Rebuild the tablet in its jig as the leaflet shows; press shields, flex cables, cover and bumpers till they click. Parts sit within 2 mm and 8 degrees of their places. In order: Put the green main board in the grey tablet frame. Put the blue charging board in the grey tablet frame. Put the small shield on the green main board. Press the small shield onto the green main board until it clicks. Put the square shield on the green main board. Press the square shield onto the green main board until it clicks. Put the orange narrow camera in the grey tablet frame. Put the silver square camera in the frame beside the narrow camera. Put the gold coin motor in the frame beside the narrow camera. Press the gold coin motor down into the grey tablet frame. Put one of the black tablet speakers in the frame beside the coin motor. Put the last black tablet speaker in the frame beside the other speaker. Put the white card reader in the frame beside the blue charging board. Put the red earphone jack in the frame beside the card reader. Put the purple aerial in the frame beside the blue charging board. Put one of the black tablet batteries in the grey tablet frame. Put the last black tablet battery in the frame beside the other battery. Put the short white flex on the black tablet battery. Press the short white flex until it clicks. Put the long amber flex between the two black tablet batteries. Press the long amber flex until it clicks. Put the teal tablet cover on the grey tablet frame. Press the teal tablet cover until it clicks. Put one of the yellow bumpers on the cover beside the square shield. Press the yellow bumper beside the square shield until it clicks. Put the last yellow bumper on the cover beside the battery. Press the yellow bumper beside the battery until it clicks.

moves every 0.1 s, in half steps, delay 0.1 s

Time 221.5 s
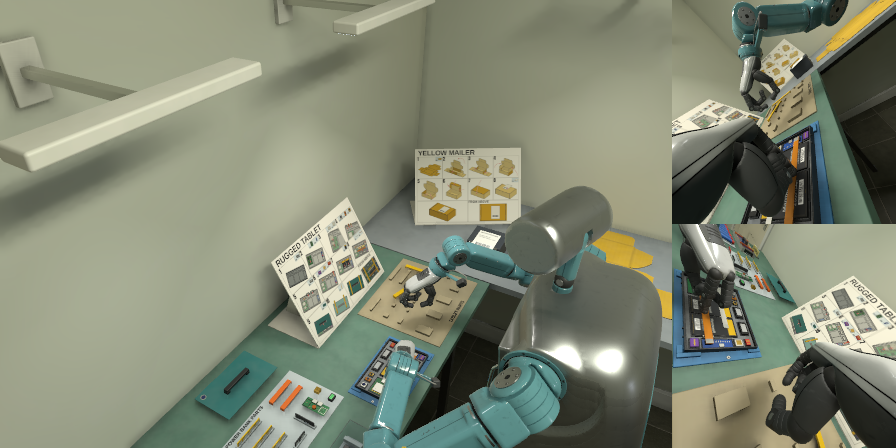C533 R559766546500600500400500495008t518530606i518564608m507543574e649745557 L546777497503596526488526404000t521457581i518456623m506457574e521734391

L498522498
L497524495i499496501
L497526495i499495502
hold
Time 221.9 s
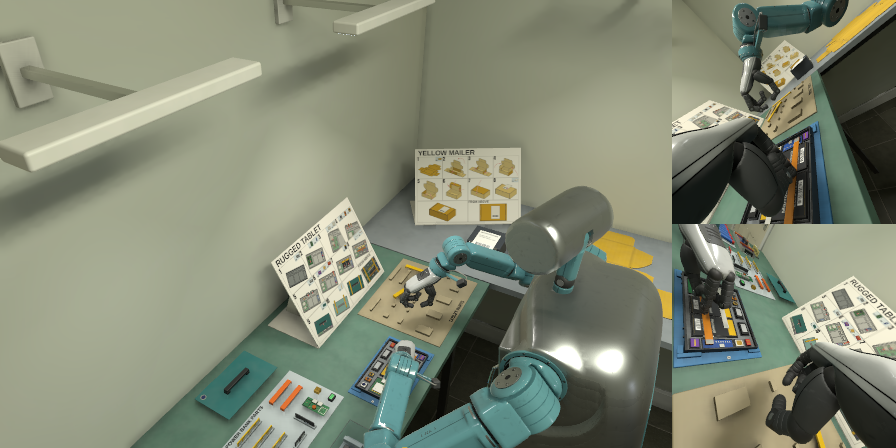C533 R559766545500600500400500495008t518530606i518564608m507543574e649745557 L546778497504596527487527405000t521457580i518456623m506457574e521734391

Li498494502
Li498494502
Li498493502
Li498492502
Li498491503
R495502503 Li498492502
hold
Li498491502
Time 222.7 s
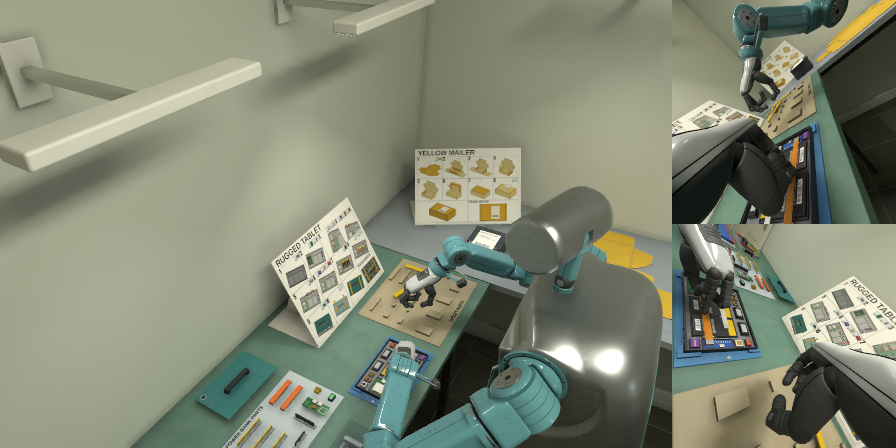C533 R559766546500600500400500495008t518530606i518564608m507543574e649745557 L546778497504596527487527405000t521456580i518455624m506457574e521734391

hold
hold
L496506499
L494486497i498490503
L482460489494500501500i498490503
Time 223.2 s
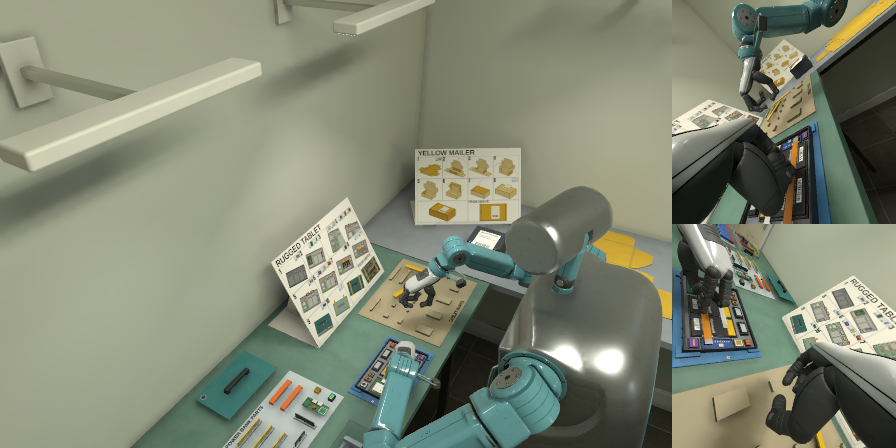C533 R559767546500600500400500495008t518530606i518564608m507543574e649745557 L546777496504597525488526404000t521456580i517451625m506457574e521733391

L468442472492500501500i499497501
L446450450488500502500i500503499
L426468433486500502500i501506498e479426446
L415482425484500501500
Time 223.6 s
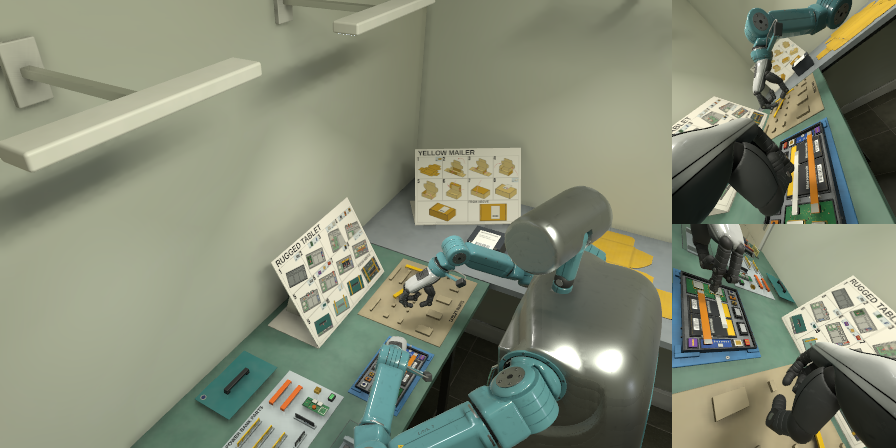C533 R559766546500600500400500495008t518530606i518564608m507543574e649745557 L535767486502598517487518402000t521456580i517450625m506457574e516721384

L414492423484500501500
L414498423484500501500i500502500
L415500425486500502500i500500501
L426500433486502502500
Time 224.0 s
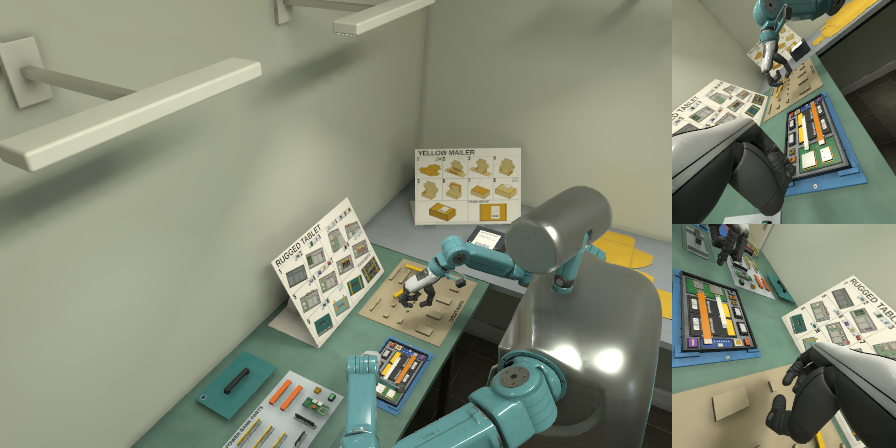C533 R559766546500600500400500495008t518530606i518564608m507543574e649745557 L517766470501600507488507401000t521456580i517452624m506457574e516711372

L437500441488502502500
L449500453491500503500i500500501
L461500465i500502500
L479500480498500500500i500501500
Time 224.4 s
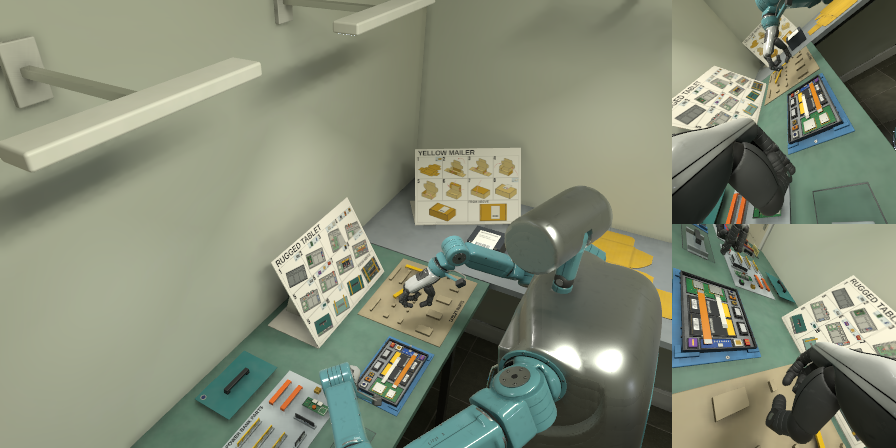C533 R559766546500600500400500495008t518530606i518564608m507543574e649745557 L506766459500600501487501401000t521456580i517452625m506457574e518708367

L493502493498500500500
Li500499500
L500500502
hold
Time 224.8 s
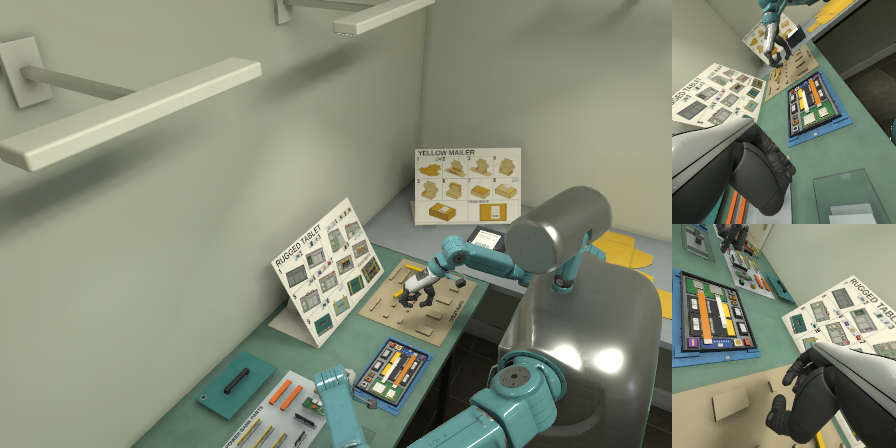C533 R559766546500600500400500495008t518530606i518564608m507543574e649745557 L505766458500600500487500401000t521456580i518454624m506457574e518708367

R500490500 L500490500
R500474500 L500474500i500498501
R502458500 L500460500
R500450500 L500452500
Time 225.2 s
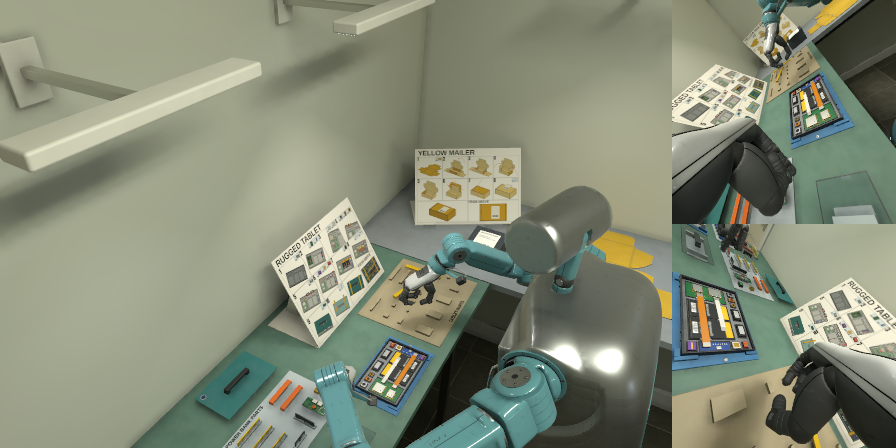C533 R559762546500600500400500495008t518530606i518564608m507543574e647743559 L505761459500600500487500401000t521456580i518454624m506457574e518706367

R500460500 L500460500
R500480500
hold
hold
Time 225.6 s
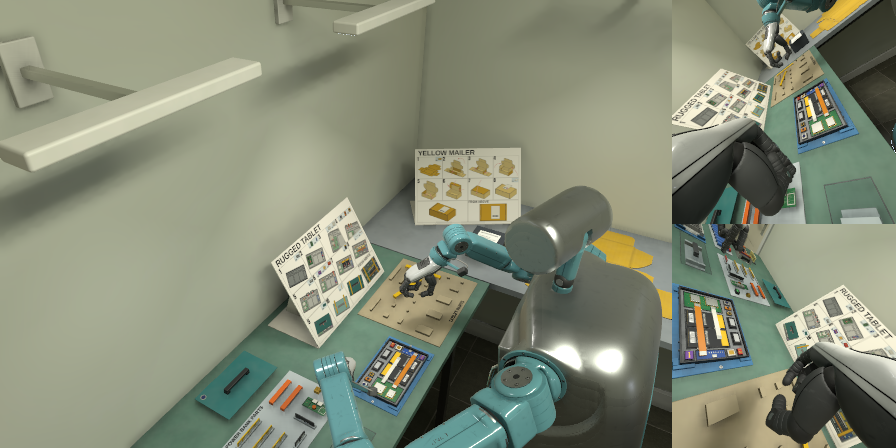C533 R559756546500600500400500495008t518530606i518564608m507543574e645741560 L504756459500600500487500401000t521456580i518453624m506457574e518704366

L500500500
hold
hold
hold
R500500498
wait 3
B504500500
B517500500
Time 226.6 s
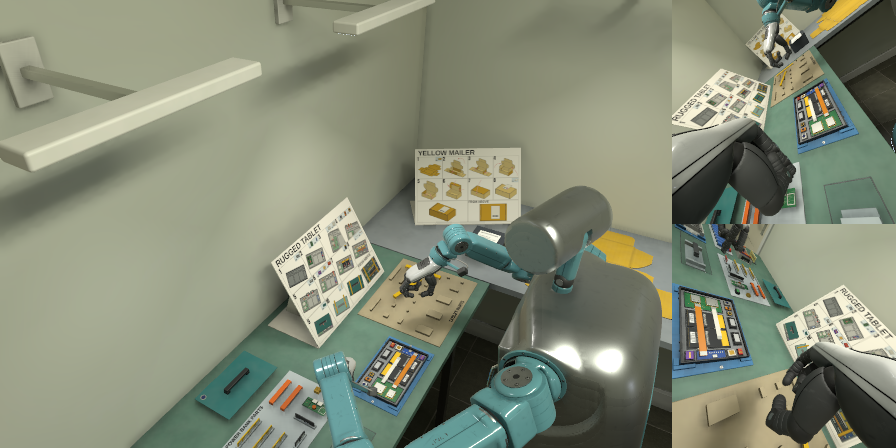C533 R559756546500600500400500495008t518530606i518564608m507543574e645741560 L504756459500600500487500401000t521456580i518453624m506457574e517704367

B532501501
B544502501
B547502501
B541501500
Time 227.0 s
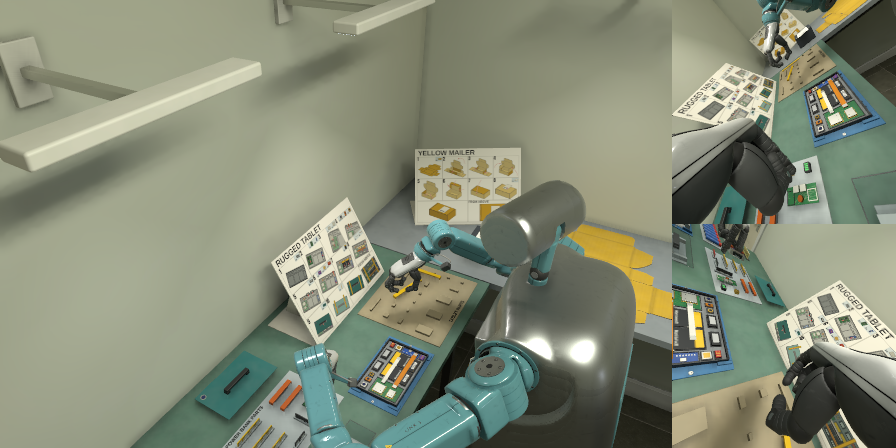C533 R543756554500600500400500495008t518530606i518564608m507543574e630741569 L489756467500600500487500401000t521456580i518453624m506457574e503704375

B528500500
hold
R505498497
hold
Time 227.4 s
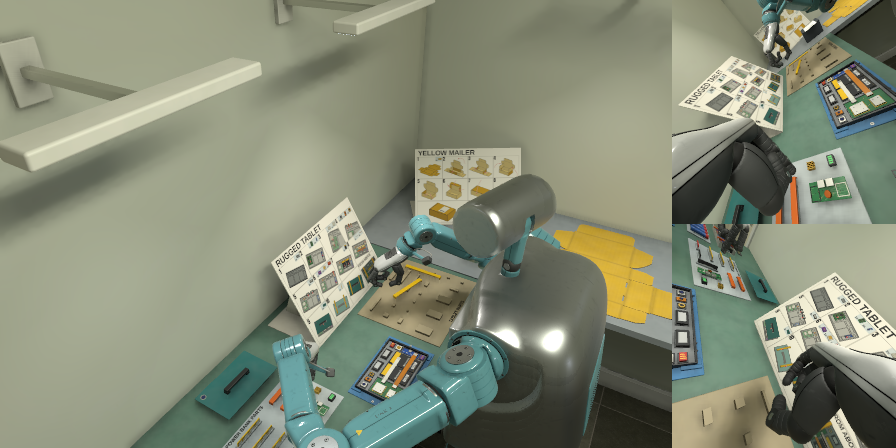C533 R537756558500600500400500495008t518530606i518564608m507543574e623741573 L483756471500600500487500401000t521456580i518453624m506457574e497704379

hold
hold
hold
hold
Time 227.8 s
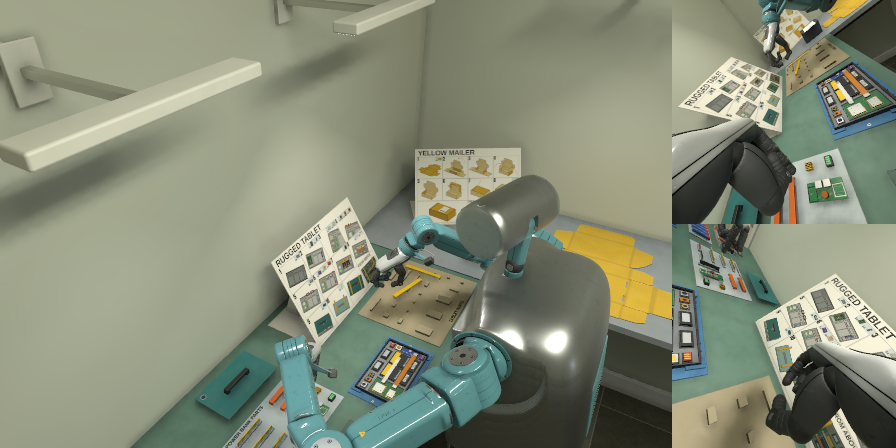C533 R538756558500600500400500495008t518530606i518564608m507543574e624741573 L484756471500600500487500401000t521456580i518453624m506457574e497704379

Li499499500
Lt499499509i498489503
Lt498510531i497471504
Lt495535544i496452502
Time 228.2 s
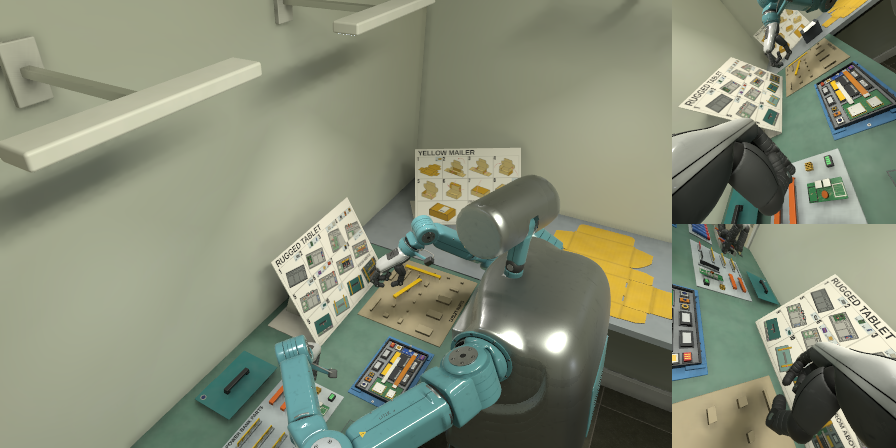C533 R538756558500600500400500495008t518530606i518564608m507543574e624741573 L484756471500600500487500401000t520456590i516443627m506457574e497704379

Lt495554534i499453498
Lt496548515i500468496
Lt499526501i501482496
Lt500511498
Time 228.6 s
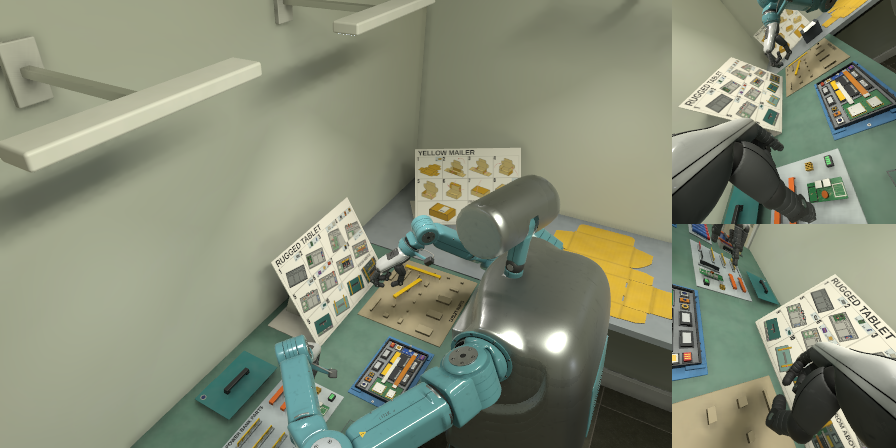C533 R538756558500600500400500495008t518530606i518564608m507543574e624741573 L484756471500600500487500401065t515508624i515399625m506457574e497704379

Lt500504499
hold
L496502501t500495501i500504501
L481504505t500489501i500510501
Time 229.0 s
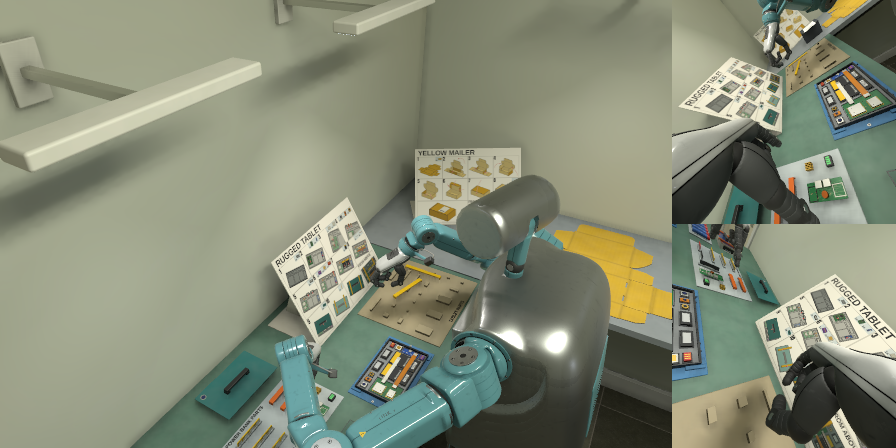C533 R538756558500600500400500495008t518530606i518564608m507543574e624741573 L483756471500600500487500401070t515511623i515396624m506457574e497705379

L464506508t500488501i500513501
L451510512500498500500t500489499i500514495
L443512515500492500500t500490494i500513489
L439512514500484500500t500488487i501513483
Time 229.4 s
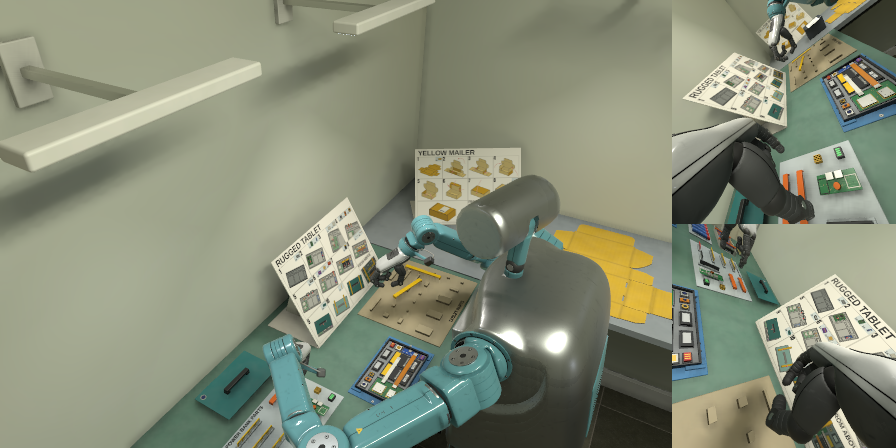C533 R538756558500600500400500495008t518530606i518564608m507543574e624741573 L474758473500600500489500401045t516496623i515414621m506457574e495706384

L437512516500476500500t500488484i501510487
L437512516500466502500t500491487i501510493
L437512516500458502500t501489493i501510498
L437512516500452502500t501490497i501511499
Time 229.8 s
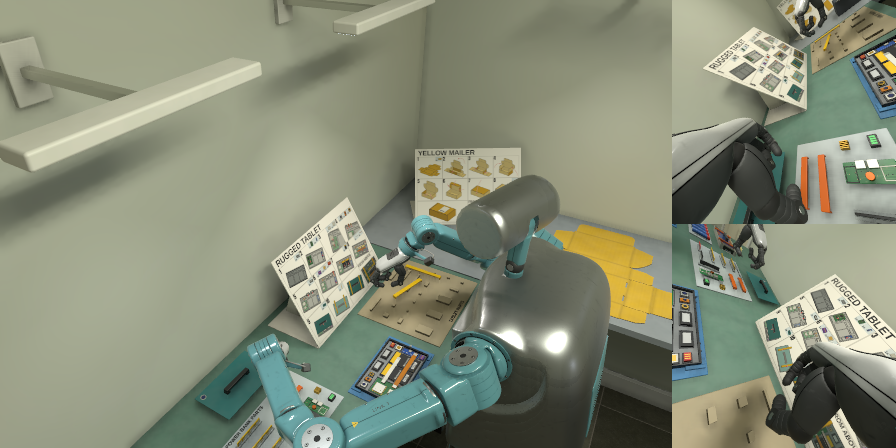C533 R538756558500600500400500495008t518530606i518564608m507543574e624741573 L461761477501600499512499401025t516483607i517428608m506457574e493708389

L437512516502448502500t502489499i501505500
L437512516502446502500t501492500i501505500e492498525
L439514514500446500500t499503499i500501499
L439514514500446500500t499505500i500501500
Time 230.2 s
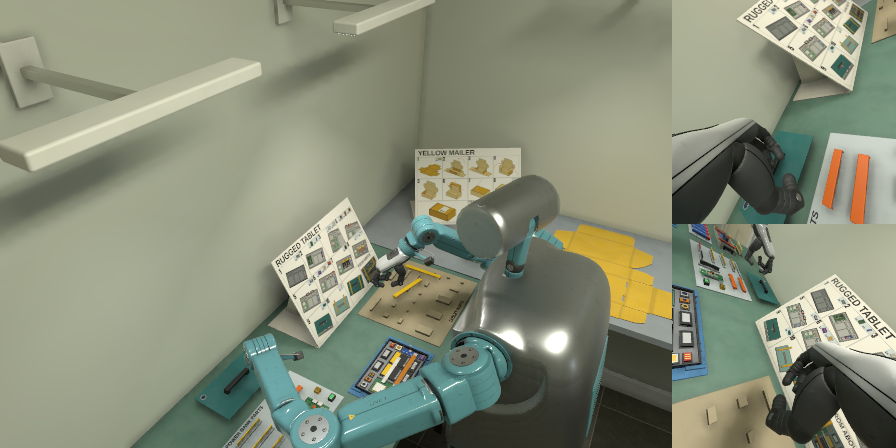C533 R538756558500600500400500495008t518530606i518564608m507543574e624741573 L447763480501600500549500413012t517473607i518435608m506457574e491708395

L443516515500448502500t500501500i500501500
L449516514500450502500
L453518512500454502500t501496500
L458520509500462502500t501497500
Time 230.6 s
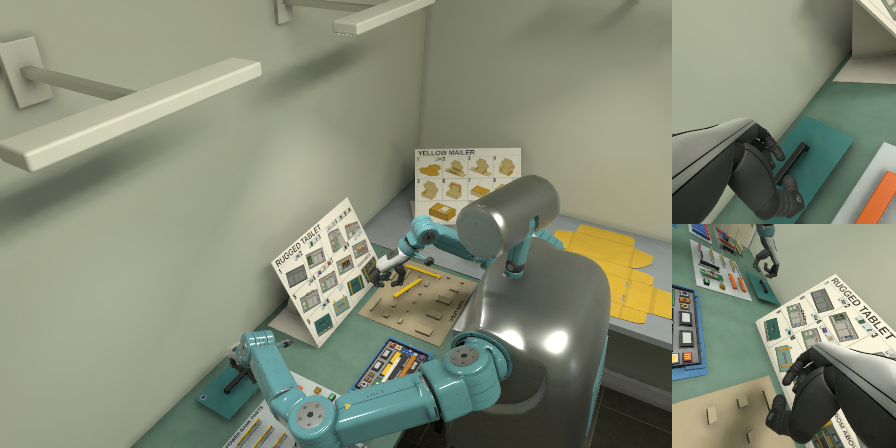C533 R538756558500600500400500495008t518530606i518564608m507543574e624741573 L436767483501600500576499436013t517474607i518435608m506457574e490710404

L464522508500472502500t500498499i500503499
L470524507500484500500t500497500i500501500
L477524506t500499499i500502499
L487516504t500501500i500499500
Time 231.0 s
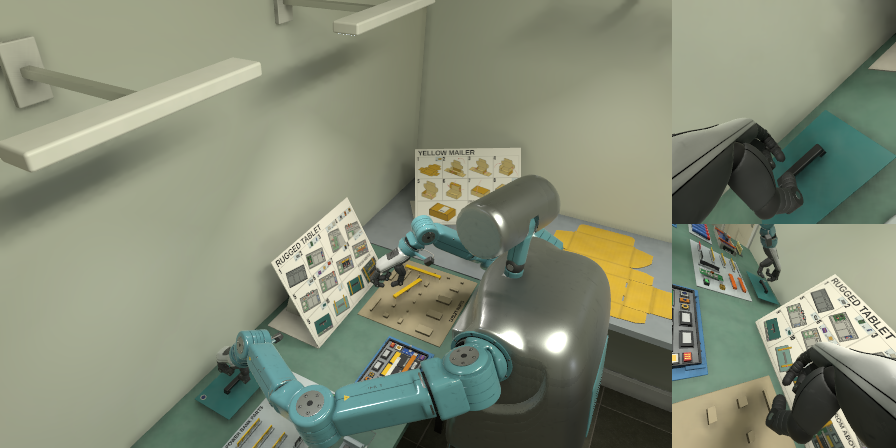C533 R538756558500600500400500495008t518530606i518564608m507543574e624741573 L429772484501600500584499446009t517471606i518436608m506457574e490713411

Lt500499500
hold
hold
L503514509
L505526517
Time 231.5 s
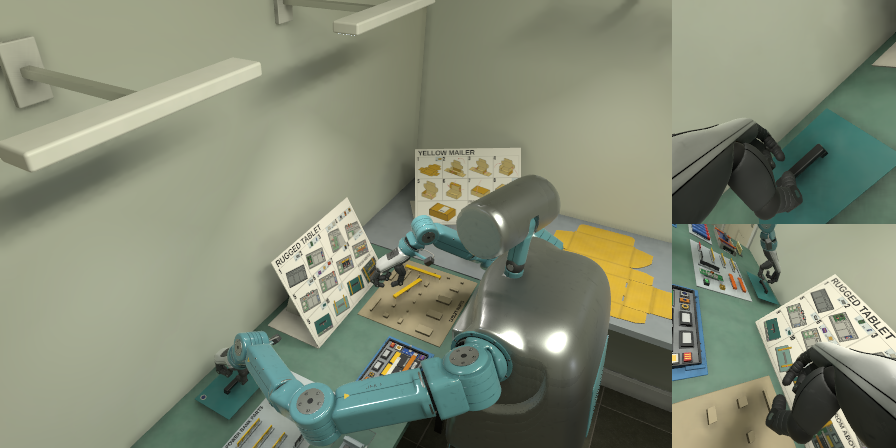C533 R538756558500600500400500495008t518530606i518564608m507543574e624741573 L429773484500600500584500446009t517470606i518436607m506457574e490714412

L506532515502500502500
L501528506
L500520500
hold
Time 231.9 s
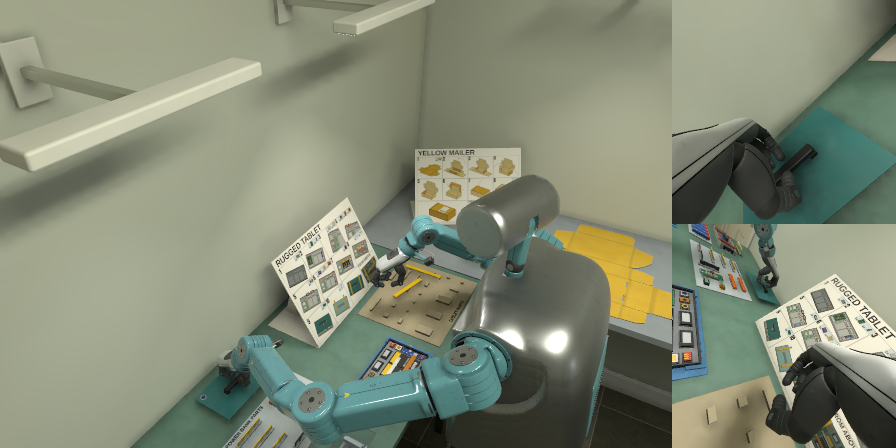C533 R538756558500600500400500495008t518530606i518564608m507543574e624741573 L430779487500600501584501446009t517470606i518435607m506457574e491717415

hold
Lt500498500i500502500
Lt500495500i500505500
hold
Li500505500
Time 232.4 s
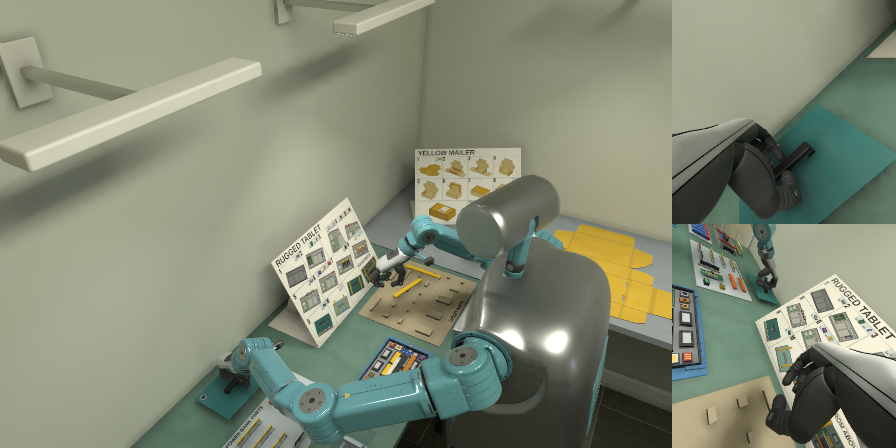C533 R538756558500600500400500495008t518530606i518564608m507543574e624741573 L430779487499600501584501446005t517468606i518438608m506457574e491717414

Li500505500
Lt500501499i500502499
Lt501499498i501503498m500500498
Lt501496497i501505497m500500497
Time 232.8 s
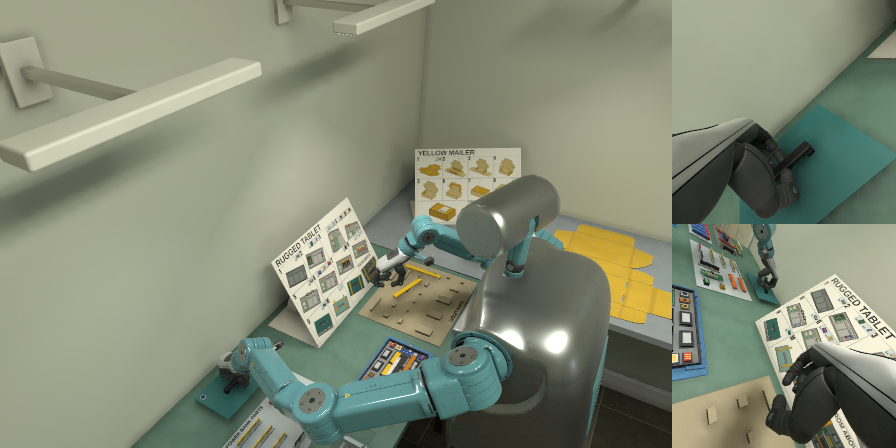C533 R538756558500600500400500495008t518530606i518564608m507543574e624741573 L430779487499600501584501446003t517467606i518441608m506457574e491717414

Li501504497m500500497
Lt501494498i501506498m500500497
Lt500494498m500500497
Lm500500497
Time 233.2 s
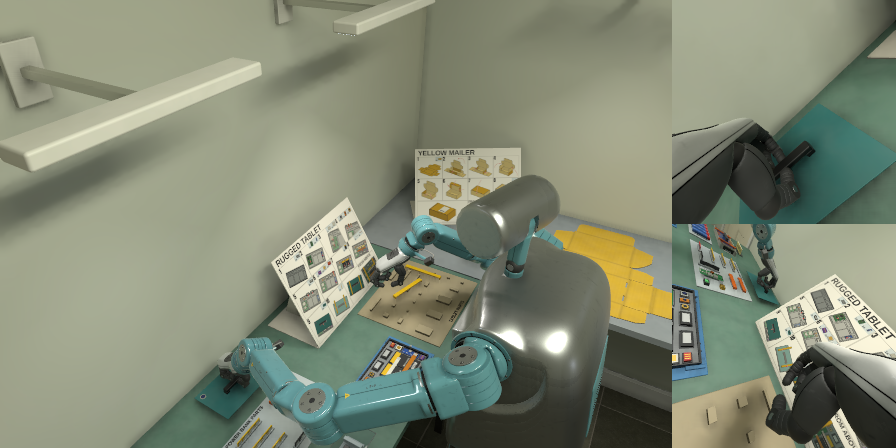C533 R538756558500600500400500495008t518530606i518564608m507543574e624741573 L430779487499600501584501446002t518466606i519442607m506457570e491717414

Lm500500497
Li501506497m500500497
L500490500
L500472500m500500497
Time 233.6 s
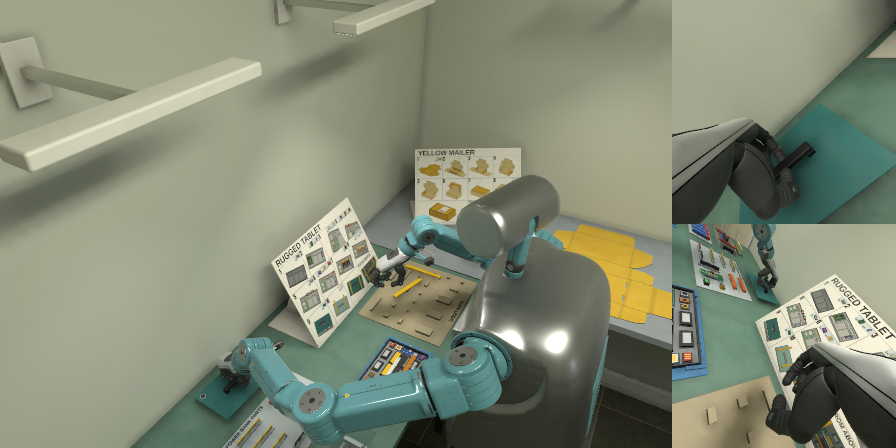C533 R538756558500600500400500495008t518530606i518564608m507543574e624741573 L430779487499600500584501446002t517466606i519442608m506457566e491716414

L504446499e490470484
L511424494
L534422479m500499499
L570442457
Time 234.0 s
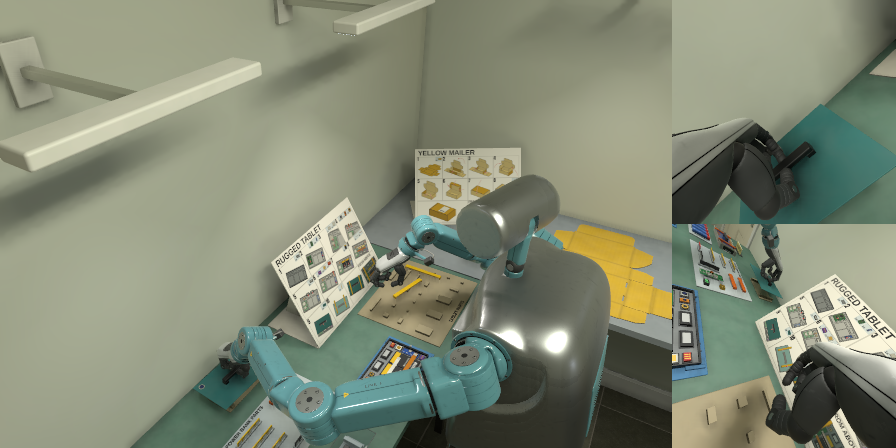C533 R538756558500600500400500495008t518530606i518564608m507543574e624741573 L433765485499600501584501446002t517466606i519442608m506457564e489710408

L601468456
L620486474498500498500m500499499
L629496504e507500471
L629500530e499506504
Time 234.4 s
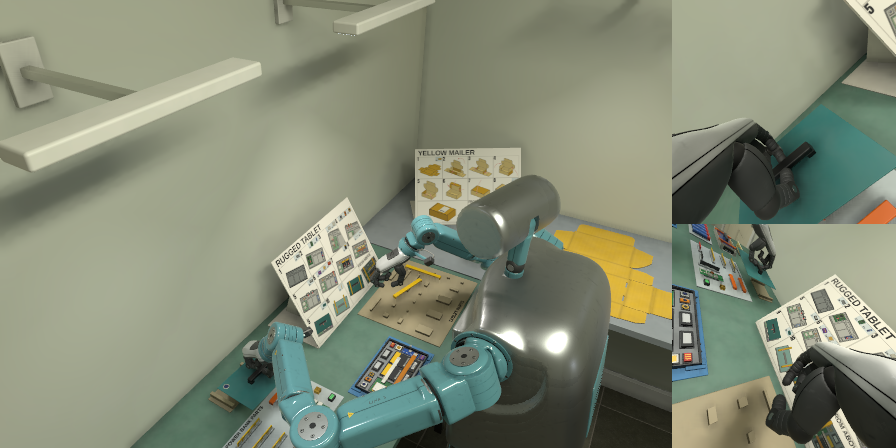C533 R538756558500600500400500495008t518530606i518564608m507543574e624741573 L456760480499600500584501446002t517466606i519442608m506455563e492709394

L626502546e494514534
L624502557
L619500563
L617500564
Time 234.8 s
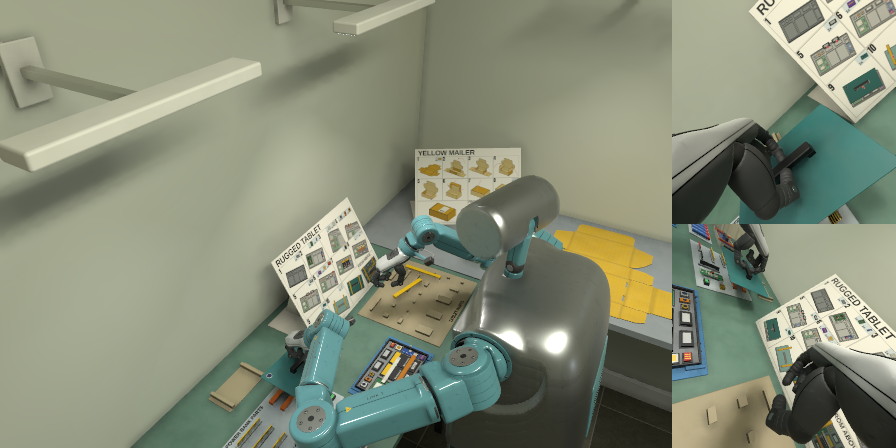C533 R538756558500600500400500495008t518530606i518564608m507543574e624742573 L482760490499600500584500447002t517466606i519442608m506455563e491713404

L613500562e502524594
L609500561e508520599
L598498555e515518594
L582498544498500498500e517516580
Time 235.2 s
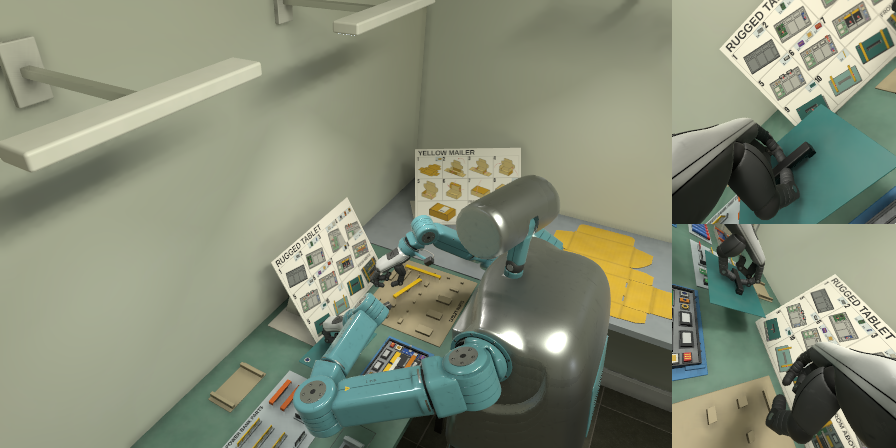C533 R538756558500600500400500495008t518530606i518564608m507543574e624741573 L505760503500600500584500446002t517466606i519442608m506455563e492718424

L561500533
L541500521
L524500514
L511500506
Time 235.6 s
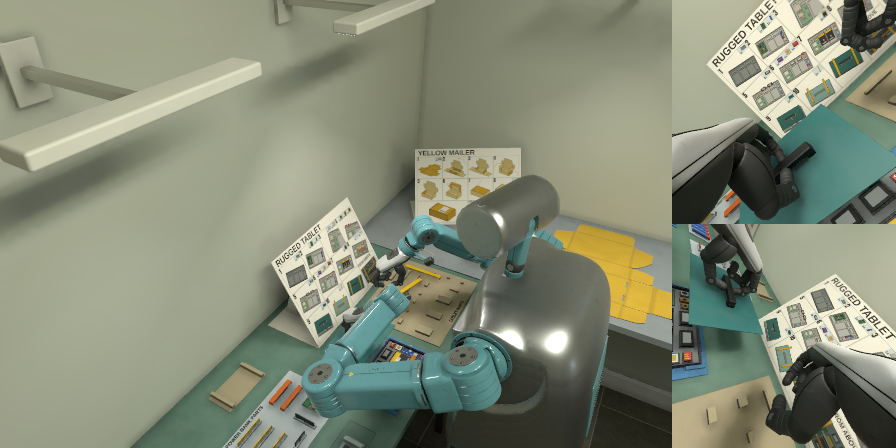C533 R538756558500600500400500495008t518530606i518564608m507543574e624741573 L514760508501600499585499447002t517466606i519442608m506455563e495720434

hold
hold
hold
B495500500
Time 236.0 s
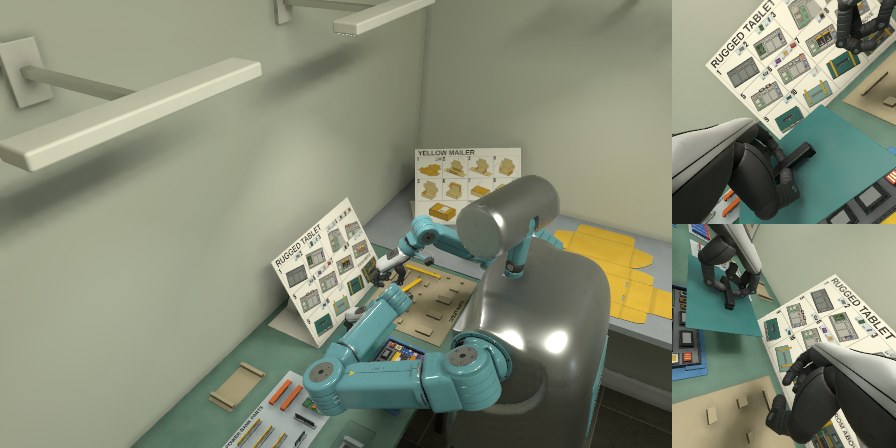C533 R538756558500600500400500495008t518530606i518564608m507543574e624741573 L515760508501600499585499447002t517466606i519442608m506455563e495720434

B483499500
B468497500
B456497500
B453497500
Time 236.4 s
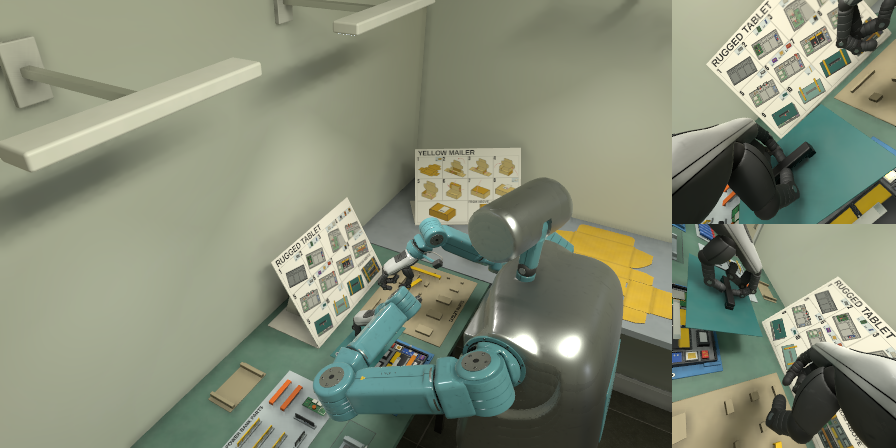C533 R548756552500600500400500495008t518530606i518564608m507543574e635741567 L526760502501600499584499446002t517466606i519442608m506455563e506720428

Lt502494498 B459497500
B473498500
B489499500
hold
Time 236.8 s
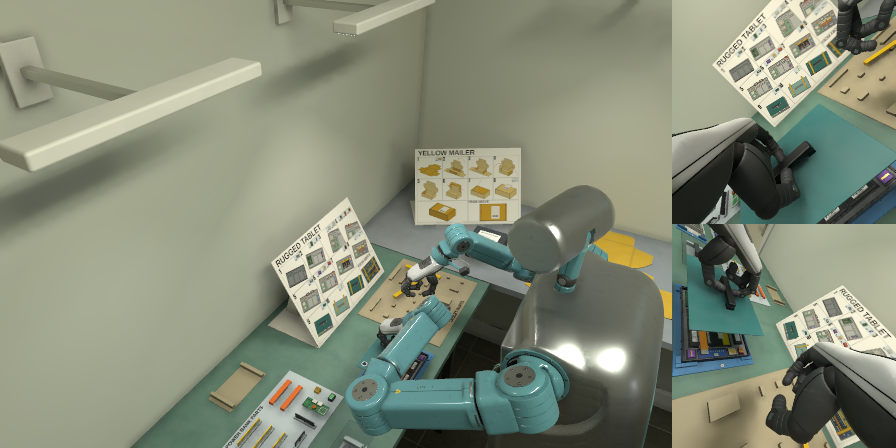C533 R560756546500600500400500495008t518530606i518564608m507543574e646741561 L538760496500600499584499446002t518466606i519442608m506455563e517720422

hold
hold
hold
hold
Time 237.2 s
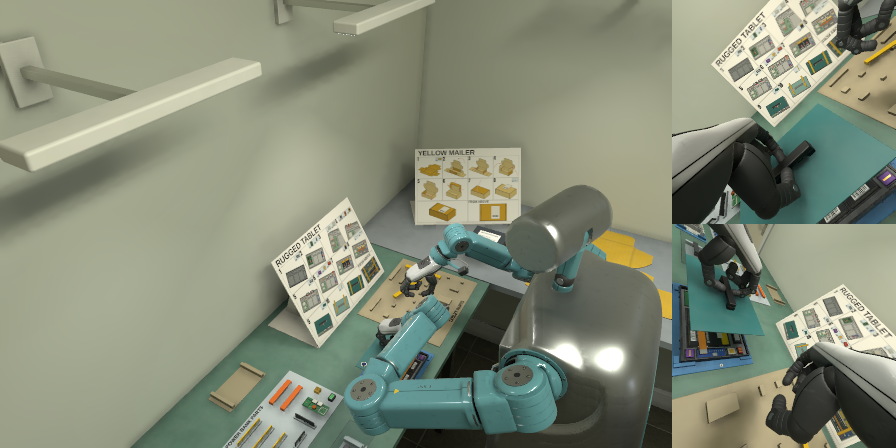C533 R559756546500600500400500495008t518530606i518564608m507543574e645741561 L536760496501600499584499446002t518466606i519442608m506455563e517720422

hold
R498512498500496500500 L500518500
R497522493500488500500 L502538500
R495526493500470500500 L502560500
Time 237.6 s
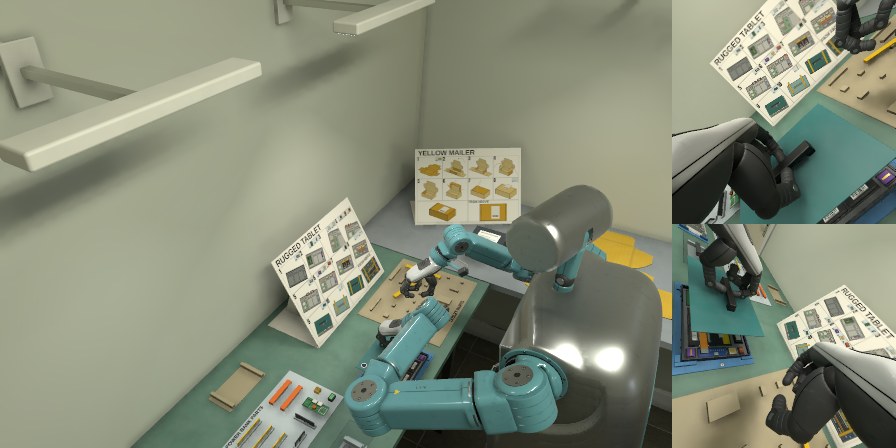C533 R559759546500600500400500491008t518530606i518564608m507543574e646742561 L537764497501600499584499447002t518466606i519442608m506455563e518722422

R495520495500452500500 L502570500502500500500
R497518495500444502500 L502560500
R497518493500444502500 L500542498e507514495
R495522493500458500500 L500522498
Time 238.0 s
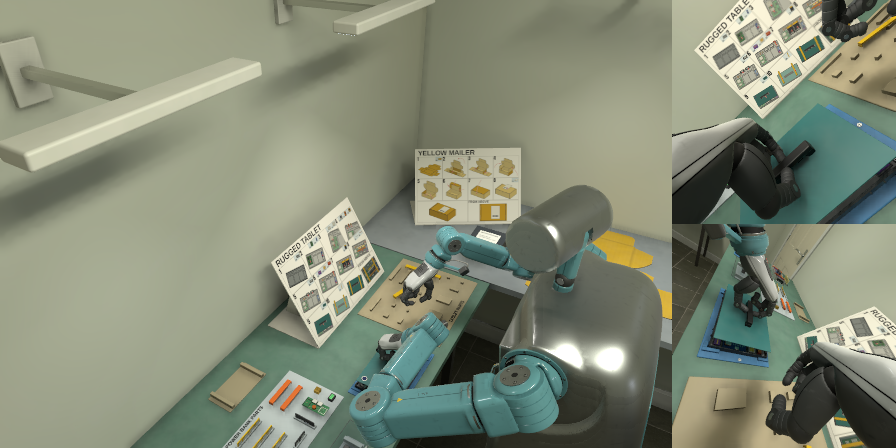C533 R558763544500600500410500456008t518530606i518564608m507543574e645740562 L537776497500600500584499446002t518466606i519442608m506455563e520728420

R495526493500476500500 L500508500
R497518495500490500500
hold
hold
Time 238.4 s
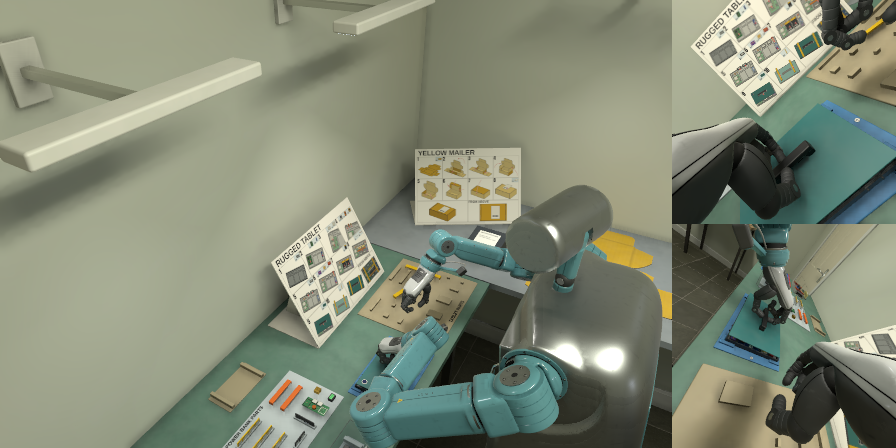C533 R557766543500600500416500446008t518530606i518564608m507543574e644740562 L537777497500600500585500447002t518466606i519442608m506455563e520728420

hold
L498502502500500502500
L498504502
L498506502502502502500
L500506500502502502500
